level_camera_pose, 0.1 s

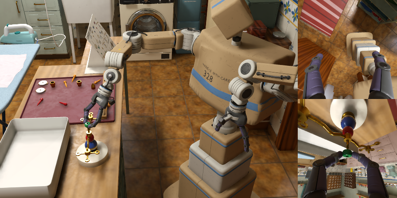R -280 894 1071, -48 76 -43, 66 0 -75, 20, tips 0 -19 145, 0 17 146. L 315 854 922, 0 100 0, -60 0 80, 126, tips 0 75 146, 0 -74 147. Base. Camera 1894, -1 58 81, 100 1 0
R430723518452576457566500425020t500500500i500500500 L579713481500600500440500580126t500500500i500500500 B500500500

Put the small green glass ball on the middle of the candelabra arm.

R430725518450574455566500425005t500507497i500491497 L579713480
